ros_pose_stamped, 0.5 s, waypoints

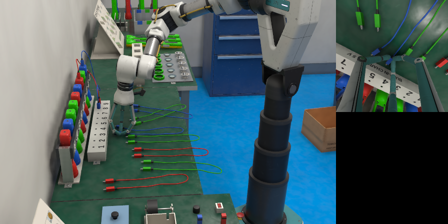R 532 -302 11, 10 -11 -99, 40 92 -6, 5, tips 0 -12 198, 5 5 197, -4 7 197. Base. Camera 1041 1111 863, -41 -79 -45, -89 46 0
pose: {position: {x: 0.5319, y: -0.3022, z: 0.0107}, orientation: {x: 0.200, y: 0.977, z: -0.046, w: 0.061}}
gripper: {position: 0.0052}
thumb: {thumb_x: 0.0000, thumb_y: -0.0119, thumb_z: 0.1984}
index: {index_x: 0.0049, index_y: 0.0053, index_z: 0.1967}
middle: {middle_x: -0.0039, middle_y: 0.0068, middle_z: 0.1975}
base: {forward: 0.0000, left: 0.0000, turn_left: 0.000}

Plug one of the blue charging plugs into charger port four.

pose: {position: {x: 0.5323, y: -0.3018, z: 0.0419}, orientation: {x: 0.181, y: 0.980, z: -0.047, w: 0.061}}
gripper: {position: 0.0062}
thumb: {thumb_x: 0.0000, thumb_y: 0.0045, thumb_z: 0.1923}
index: {index_x: -0.0089, index_y: -0.0055, index_z: 0.1898}
middle: {middle_x: 0.0120, middle_y: -0.0070, middle_z: 0.1896}
base: {forward: 0.0001, left: 0.0001, turn_left: 0.000}
